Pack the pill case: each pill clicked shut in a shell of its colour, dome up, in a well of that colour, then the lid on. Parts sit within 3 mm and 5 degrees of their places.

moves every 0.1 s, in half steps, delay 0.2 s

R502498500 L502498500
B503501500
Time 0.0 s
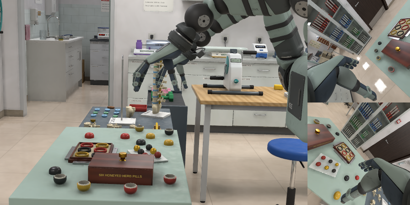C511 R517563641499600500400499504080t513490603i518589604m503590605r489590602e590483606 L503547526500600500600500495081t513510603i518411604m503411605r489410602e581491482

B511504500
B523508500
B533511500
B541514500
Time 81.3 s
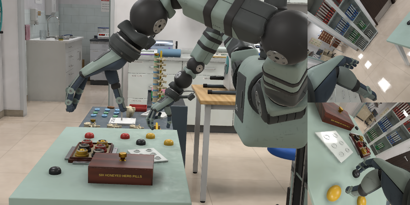C511 R512606661500600500406500465053t512506604i520572605m505572605r492533555e566499660 L473547463500600499600500496081t513510603i518411604m503411605r489410602e557511438

R510508502e482504500
Re488500497
R502500500
hold
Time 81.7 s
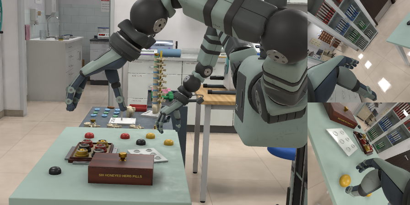C511 R517610663500600500406500465053t512506604i520572605m505572605r492533555e562499659 L473547463500600499600500496081t513510603i518411604m503411605r489410602e557511438

hold
hold
hold
hold
R500498498
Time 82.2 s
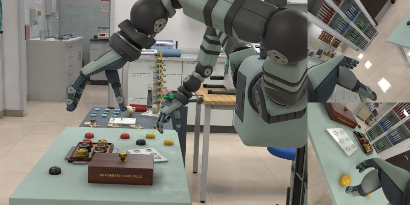C511 R517610663501600500406500465053t512506604i520572605m505572605r492533555e562500660 L473547463500600499600500496081t513510603i518411604m503411605r489410602e557511438

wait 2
R500524498t500502500i500498500m500499500e473520508
R500548500t500505500i500495500m500496500e449538514
R500550502t500505500i500495500m500495500e454542513
R502538500t500505500i500495500m500495500e474534514
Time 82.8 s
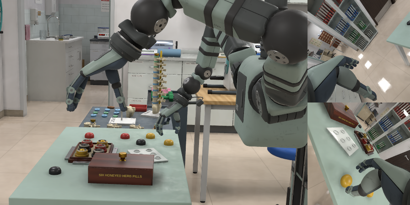C511 R516615662501600500406500465050t512508604i520570605m505571605r492533555e557504661 L473547463500600499600500496081t513510603i518411604m503411605r489410602e557511438

R504524499t500505500i500495500m500495500
R502510499501502502500t500504500i500495500m500495500
R502502499t500504500i500495500m500495500
R502496500500500500500t500504500i500495500m500495500
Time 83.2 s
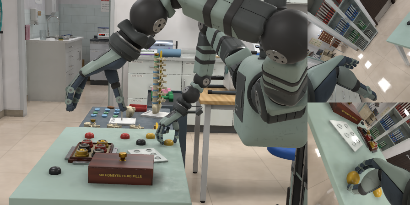C511 R516621663500600500406500466038t513514604i520564605m505564605r492533555e553509663 L473547463500600499600500496081t513510603i518411604m503411605r489410602e557511438

R500478500t500504500i500495500m500495500
R497456497t500499500i499500500m500499500
R481434485t500505499i499499499m500499499
R462420472t501510498i499497499m500497498r500501498e474440430
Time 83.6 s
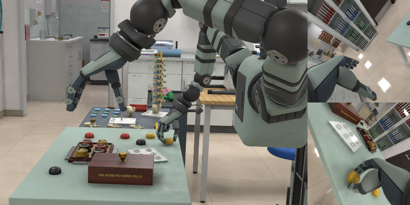C511 R516617663500600500406500466033t512514605i520560605m505560606r492533555e554505661 L473547464500600499600500496081t513510603i518411604m503411605r489410602e557511438

R441430457t501513498i500495499m500496498r500500497e459450422
R425450445t501511498m500495499
R419466443i500494499m500494499r500500498
R417476443i499494499r500500498
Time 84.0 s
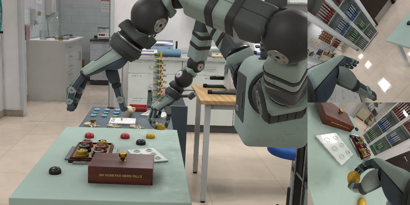C511 R503602653500600500406500465031t513517604i520561605m505561605r492534552e547494646 L473547463500600499600500496081t513510603i518411604m503411605r489410602e557511438

R416484440t500510498i499494499r500500498
R414488440r500500498
R414492440502500500500
R414496440r500501498e460514461
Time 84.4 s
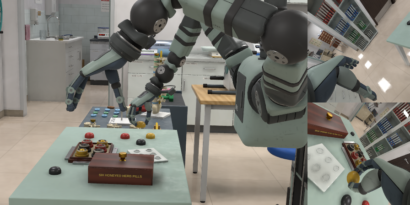C511 R484598640500600500406500465030t513517604i520560605m505560605r492534550e539493634 L473547463500600499600500496081t513510603i518411604m503411605r489410602e557511438

R412498439
R414498440
R414498440
R414500440r500501499
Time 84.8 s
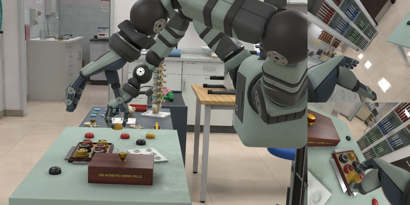C511 R464598626501600500406501465030t512517604i520560605m505560605r492535548e529496625 L473547463500600499600500496081t513510603i518411604m503411605r489410602e557511438

R415506442
R421514446
R442524459
R468528478
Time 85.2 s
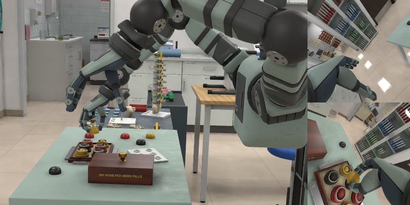C511 R445599612501600500406501465030t512517604i520560605m505560605r492535547e520505617 L473547463500600499600500496081t513510603i518411604m503411605r489410602e557511438

R488520491
R498506500
hold
hold
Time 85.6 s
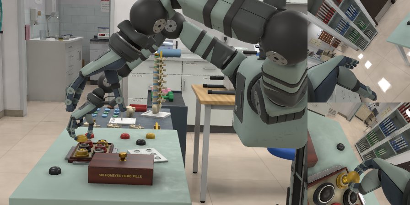C511 R440604609501600500406500465030t512517604i520560605m505560605r492535547e516510616 L473547463500600499600500496081t513510603i518411604m503411605r489410602e557511438

hold
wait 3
R503498505
hold
hold
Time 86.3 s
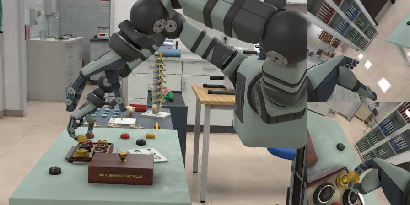C511 R440604609500600500406500465030t512517604i520560605m505560605r492535547e516510616 L473547463500600499600500496081t513510603i518411604m503411605r489410602e557511438

hold
R504524499t501505499i499497499m500497499
R505546497t500499500i500499500m500499500
R505540497i500501500m500501500
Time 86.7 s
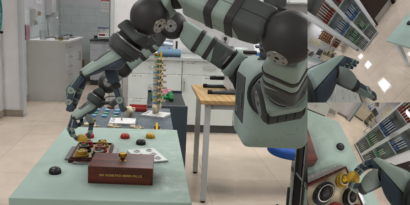C511 R440604609500600500406500465030t512517604i520560605m505560605r492535547e515511616 L473547463500600499600500496081t513510603i518411604m503411605r489410602e557511438

R502520500
R502510500t500500499i500502500m500502500
R504506501t500499500i500502500m500502500
Rt500495500i500506500m500506500
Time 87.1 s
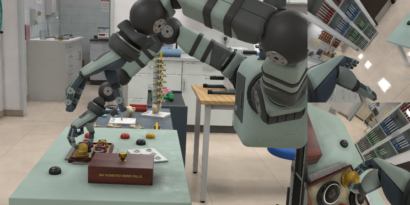C511 R441612609500600500406500465033t512515604i520561605m505561605r492535547e513515616 L473547463500600499600500496081t513510603i518411604m503411605r489410602e557511438

Rm500507500r500499504
Rm500505500r500498505
Rt500499500m500502500r500499506
R502496500i500502500r500500505
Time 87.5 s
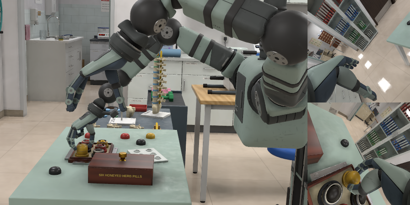C511 R441612609500600500406500465043t512511604i520566605m505567605r492535549e513515616 L473547463500600499600500496081t513510603i518411604m503411605r489410602e557511438

R498484493502506500500t500496500i500505500m500504500r500500503
R492470482502512500500
R480468456500518500500
R470472431500522500500
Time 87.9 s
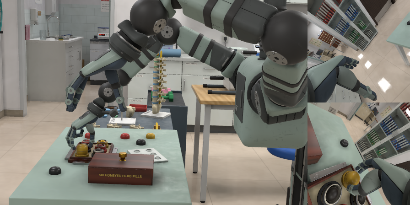C511 R440610607500600500405500468048t512509604i520570605m505570605r492534555e514513613 L473547463500600499600500496081t513510603i518411604m503411605r489410602e557511438

R463482415500526500500
R462492412501526502500
R461502414501526502500
R464506419500524500500
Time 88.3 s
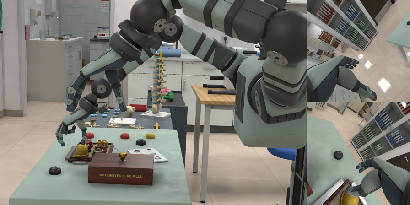C511 R433605591501600500401501485052t512507604i520572605m505572605r492534555e513514600 L473547463500600499600500496081t513510603i518411604m503411605r489410602e557511438

R475514440500520500500
R486520466500514502500
R495516486500508502500
R500506498
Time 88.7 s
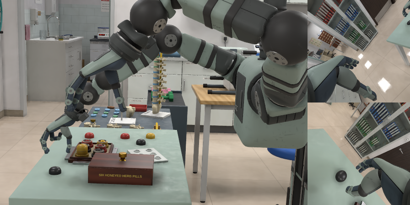C511 R426608576501600500400501502052t512507604i520572605m505572605r492534555e511523589 L473547463500600499600500496081t513510603i518411604m503411605r489410602e557511438

hold
hold
hold
R502524499t500504500i499497500m500498500
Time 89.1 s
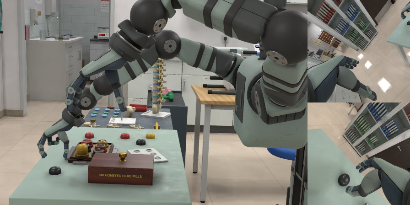C511 R426610575500600500400500505052t512507604i520572605m505572605r492534555e511524588 L473547463500600499600500496081t513510603i518411604m503411605r489410602e557511438

R501548496t500507500i499494500m500495500
R501550496e486544507
R502538500t500505500i500495500m500495500
R503522503t500504500i500495500m500495500
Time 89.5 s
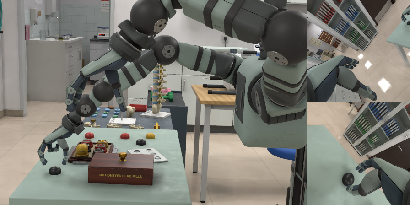C511 R425618574500600500400500504043t512512604i520567605m505568605r492534555e509530589 L473547463500600499600500496081t513510603i518411604m503411605r489410602e557511438

R504510501i500495500m500495500
R502502500t500504500i500496500m500495500
R503496503i500496500m500495500
R503478503t500498500i500501500m500495500
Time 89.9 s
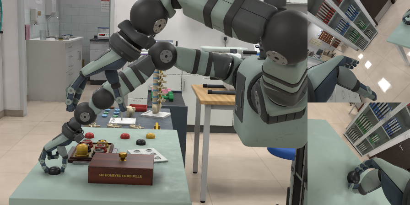C511 R425621574500600500400500505034t512515604i520562605m505562605r492534555e508533589 L473547463500600499600500496081t513510603i518411604m503411605r489410602e557511438

R505454505500502500500t501500500i501500500m500499500
R520430521500514500500t501506499i500498499m500499499
R536420540500528500500t501512499i500495500m500498499r500500498
R551430560500532500500t500510499i499496500
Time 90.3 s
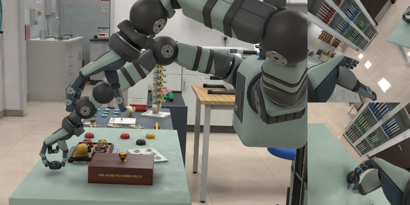C511 R427612576500600500400500509033t513515604i520562605m505560605r492534555e510524590 L473547463500600499600500496081t513510603i518411604m503411605r489410602e557511438

R562450575500534500500m500496499r500500497
R568468583500536500500t500508499i499495499
R570482585500534500500t500509498m500495498r500500498
R572492585500534500500r500500498
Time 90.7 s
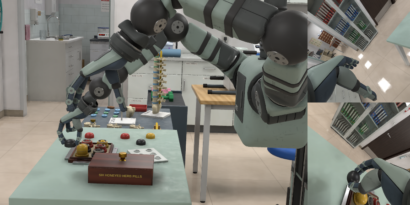C511 R439601591500600500406500534031t513517604i520561606m505561605r492534552e518508594 L473547463500600499600500496081t513510603i518411604m503411605r489410602e557511438

R569502581500534498500t500512498i500493499m500493499r500500498
R551514560500534498500
R530522536500532500500t501512498m500494499r500500498
R515518516500518500500
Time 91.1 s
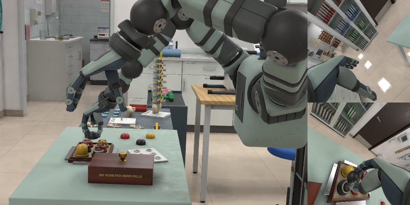C511 R453601607500600500418500557030t512517604i520560605m505560605r492534550e521501599 L473547463500600499600500496081t513510603i518411604m503411605r489410602e557511438

R507508506
Rr500501499
hold
hold
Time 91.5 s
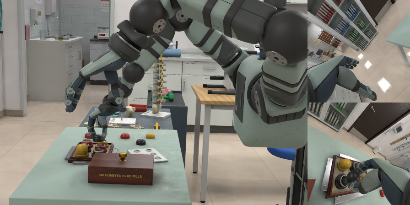C511 R455604609500600500423500564030t512517604i521560606m505560606r492534548e520503599 L473547463500600499600500496081t513510603i518411604m503411605r489410602e557511438

hold
Rr499501499
hold
R502514500t501506499i499497499m500497499
R502538500t499500500i500499500m500499500r501499501
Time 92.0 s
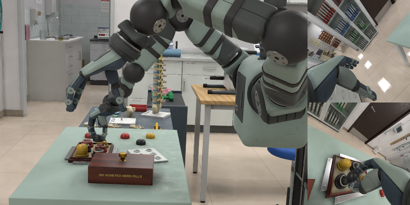C511 R455604609500600500423500564030t512517604i521560606m505560606r491536547e520503599 L473547463500600499600500496081t513510603i518411604m503411605r489410602e557511438

R502546500t500499500i500501500m500501500r501499501
R502532500500502500500
R502516500t500499500i500501500m500501500
R504506501i500502500m500502500
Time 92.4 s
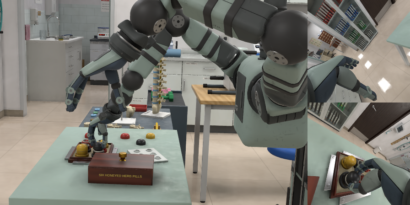C511 R455612609500600500423500564033t512515605i521561606m505561606r492535548e517508598 L473547463500600499600500496081t513510603i518411604m503411605r489410602e557511438

R503504503t500495500i500505500m500505500
Rt501495500i500506500m500507500r500499504
Rt501497500r500499505
Rm500503500
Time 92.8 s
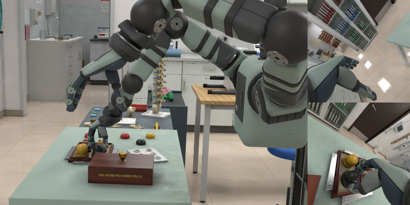C511 R455613609500600500423500564041t512512605i521566606m505565606r492534549e516509598 L473547463500600499600500496081t513510603i518411604m503411605r489410602e557511438

Ri499501500r500500504
R503488503t500498500i499502500m500502500
R507470506t500496500i500504500m500504500
R519462525i500504500
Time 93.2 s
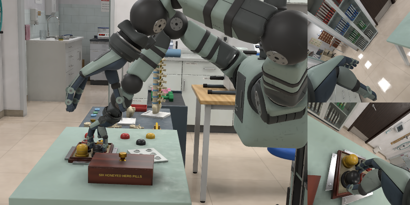C511 R455612609500600500423500564045t512510605i520568606m505568606r492534554e516508598 L473547463500600499600500496081t513510603i518411604m503411605r489410602e557511438

R535466558
R548476582
R554488591
R557496594
